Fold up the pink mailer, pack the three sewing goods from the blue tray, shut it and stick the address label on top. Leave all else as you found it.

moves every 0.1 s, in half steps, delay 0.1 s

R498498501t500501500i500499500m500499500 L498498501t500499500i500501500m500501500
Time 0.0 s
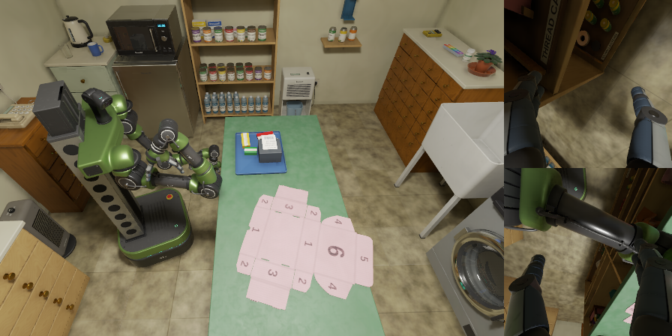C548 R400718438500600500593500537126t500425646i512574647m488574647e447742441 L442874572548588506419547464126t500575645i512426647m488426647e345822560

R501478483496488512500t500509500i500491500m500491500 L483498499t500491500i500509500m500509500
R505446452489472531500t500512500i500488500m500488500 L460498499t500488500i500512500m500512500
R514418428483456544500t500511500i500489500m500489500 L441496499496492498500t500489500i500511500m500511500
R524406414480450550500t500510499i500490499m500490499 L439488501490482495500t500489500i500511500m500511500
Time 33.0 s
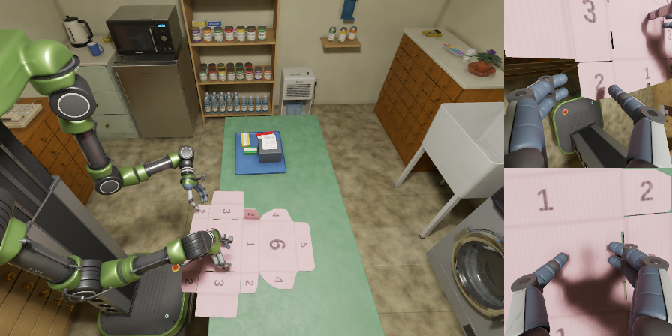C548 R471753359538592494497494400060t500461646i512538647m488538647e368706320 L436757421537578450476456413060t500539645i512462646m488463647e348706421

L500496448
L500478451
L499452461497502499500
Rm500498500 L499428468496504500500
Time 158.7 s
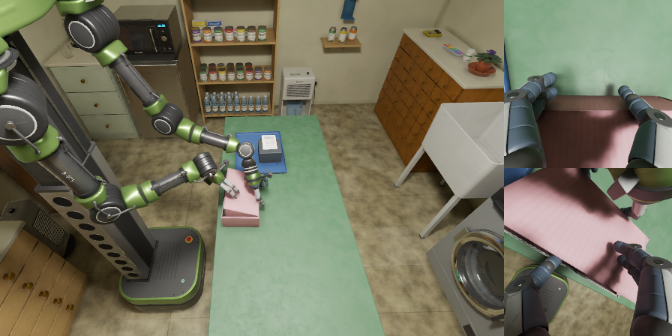C548 R472731424546589500560469426079t500452646i512544647m488552646e382673369 L510744430537593500490504401090t500555645i512447647m488447647e411664465

R485520498502504548500m500496500
R486528500502502548500t500502500m500495500
R486532500503502538500t500501500 L497498499
R488534500503502524500t500498500i500502500
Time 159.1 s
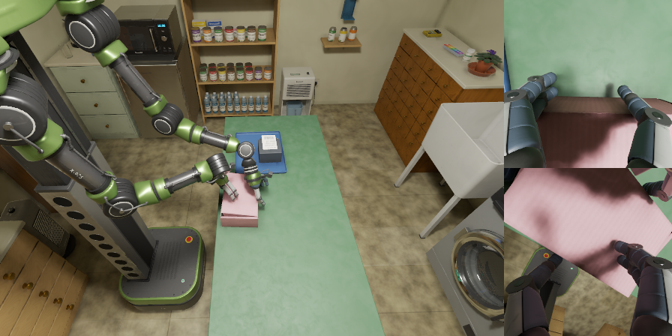C548 R469735424521598500565486425078t500453646i512546647m488551646e392671373 L510744430537593500490504401090t500554646i512447647m488447647e411664465

R490528499 Lt500500499
R494516499500500504500m500496501
Rm500495501
R497498499500500500500m500494501
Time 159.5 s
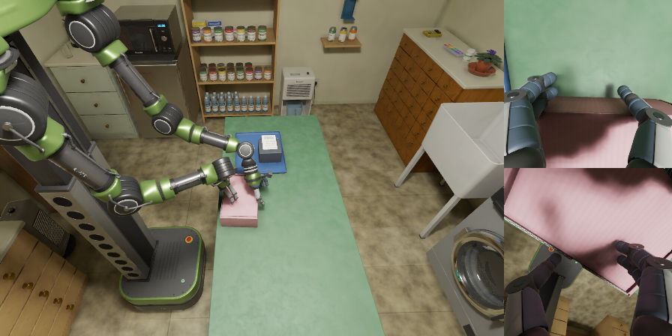C548 R468738424516599499565489425081t500451646i512547647m488551646e394670374 L510744430537593500490504401090t500554645i512447647m488447647e411664465

hold
Rm500493501
hold
R498500501
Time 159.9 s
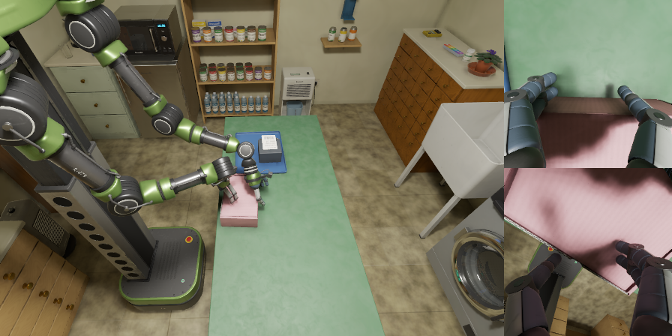C548 R469738424516599499565489425080t500451646i512547647m488549647e393671374 L510744430537593500490504401090t500554645i512447647m488447647e411664465

hold
R498504501m500494500
R498508501503500501500
Rm500493500
hold
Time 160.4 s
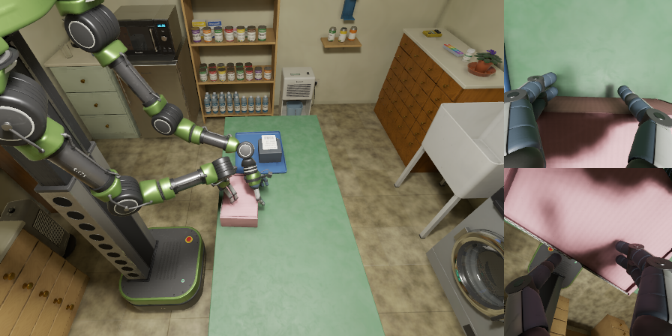C548 R469738424517599499565489425080t500451646i512547647m488549646e393670374 L510744430537593500490504401090t500554645i512447647m488447647e411664465

hold
R496486500t500505500i500495500m500490501 L507482503502502499500t500493500i500506500m500506500
R497464499t500512500i500488500m500486501 L515464505503504498500t500487500i500512500m500512500
R498446497503504501500 L517438513510508494500t500487500m500512500
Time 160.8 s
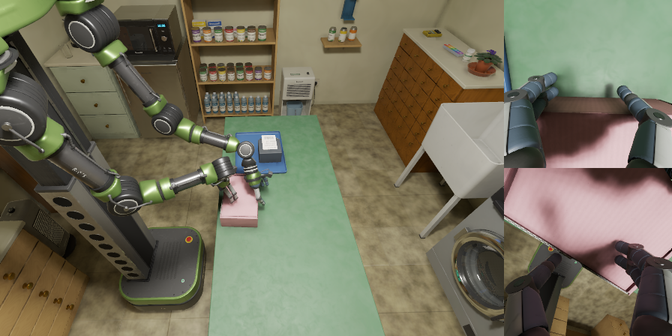C548 R468736424516599500565489425070t500455646i512543647m488542647e393671373 L511742430538593500489505401079t500548645i512452647m488452647e411664465

R500440493503508501500t500512500i500488500m500488500 L516420521515512490500t500487500i500512500m500512500
R500442486504514500500t500512500i500488500m500488500 L509416532520514487500t500488500i500512500m500512500
R503444479505518497500t500512500i500488500m500488500 L503422546521516484500t500488500i500512500m500512500
R504446472505524497500t500512500i500487500m500488500 L494436563526520481500t500488500i500512500m500512500
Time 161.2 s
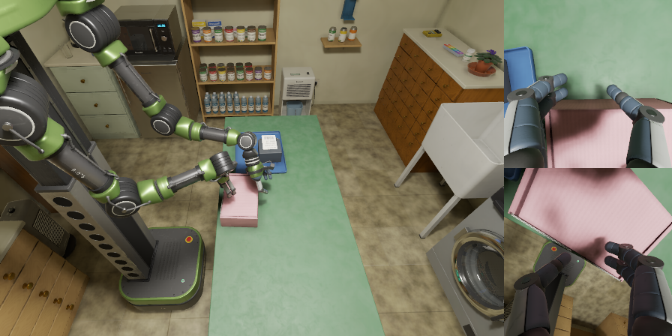C548 R469726422516599501560491420042t500470646i512529647m488528647e391671372 L514729435544589506482516403050t500533645i512466647m488466647e408665466

R506446468505526497500t500503499i500497499m500497499 L486450580530524481500t500488500i500512500m500512500
R508446467505530497500t500509497i500493498m500492498 L478460597536528478500t500498500i500502500m500502500
R507446465505532497500t500502499i500498499m500498499 L473466611539530476500t500492498i500507498m500507498
R507446465505532497500t500509498i500493499m500493499 L469468621541532472500t500499500i500502500m500502500
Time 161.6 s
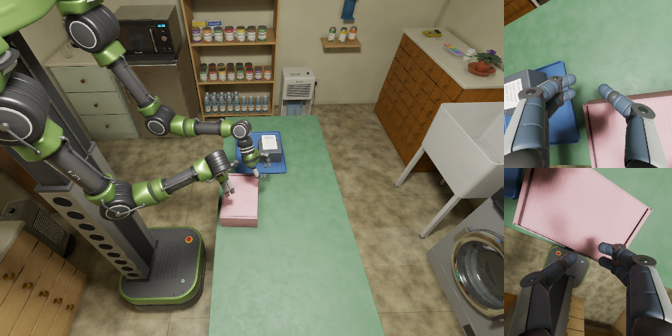C548 R470717416518598501545492411025t500479644i512521646m488520646e388672369 L511721451557581515471537412033t500524645i512474647m488475647e399669470

R507446465505532497500t500513496i500489497m500490497 L467468625541532472500t500492498i500507499m500507499
R507446465507532496500t500498501i500501501m500501501 L467468625542534473500t500500501i500501501m500501501
R507446462507532496500t500503500i500497500m500497500 L469468623544534472500t500497499i500503499m500503499
R508446464507532496500t500494503i500504502m500505502 L472466624546534471500t500491497i500508498m500508498
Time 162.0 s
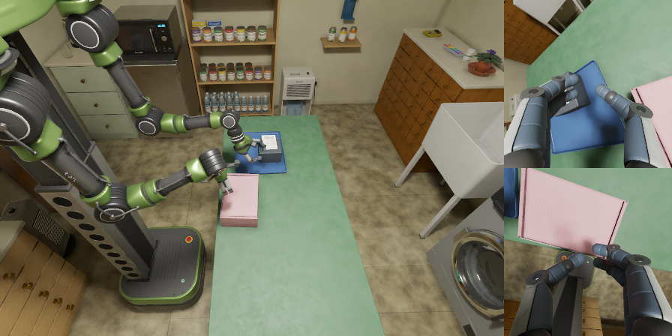C548 R472708410520598501527495404017t500483644i512517645m488517645e385672367 L506715472573566520463562431024t500520645i512478646m488479646e386672474

R508446464505532497500t500497502 L475466626545534470500t500499500i500502500m500501500
R507446465505532497500m500503501 L478466627546536469500t500496499i500504499m500504499
R507446462505532497500 L481466628546536469500t500507503i500497502m500496502
R507446462505532497500 L483466627549536469500i500497501m500497501
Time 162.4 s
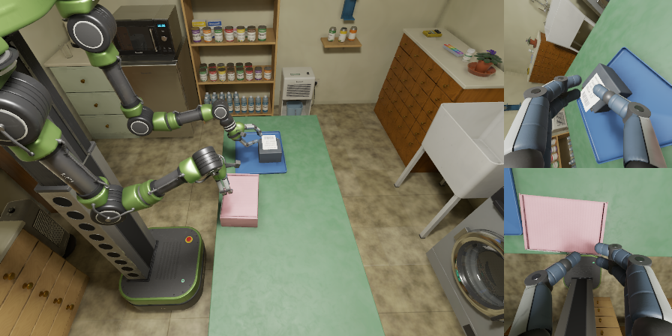C548 R474699404522597501508499400021t500480645i512518646m488519646e383673366 L503709494587546517464583458017t500516644i512483645m488483645e376673475

R507446462507532496500 L483466627549536469500
R507444465507532496500 L483466627549536469500
R508448467505530497500 L484468621545534470500
R504462476503522498500 L488476586534524479500
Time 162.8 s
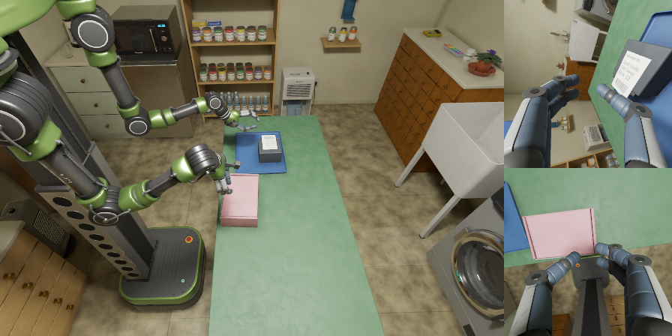C548 R475690398524597500490502401022t500480646i512518646m488519646e383673366 L500703515596526507475596490025t500521646i512480647m488480646e373673475

L493486545
L496494512507504496500
hold
hold
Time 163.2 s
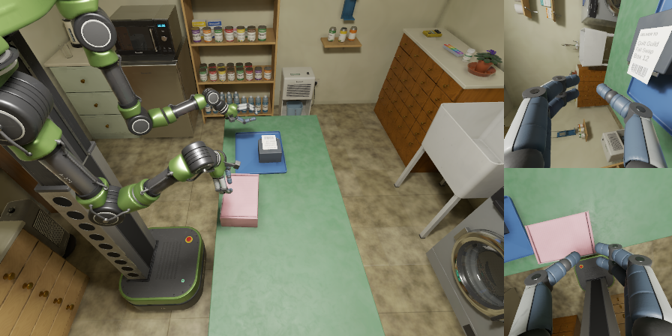C548 R476687397525597499485503401022t500480646i512518646m488519646e383673365 L500701521598521504479598499025t500522646i512480647m488480646e374673476

hold
R497502499 L497502499
R497512499e503512501 L497512499e501512502
R497526499e503526501 L497526499e501526502
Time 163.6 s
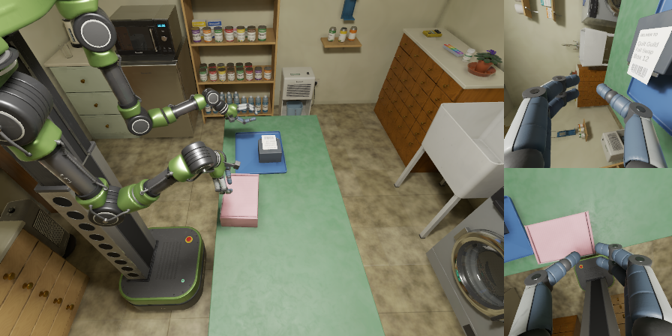C548 R476688397525597499485503401022t500480646i512518646m488519646e383673365 L500702521598521504479598499025t500522646i512479647m488480646e374674476

R499540498e503542501 L499540498e501542502
R499554498e500550500 L499552498e501550502
R499562498e497554499 L499562498e501554502
R497564499e497554499 L497562499e501554502
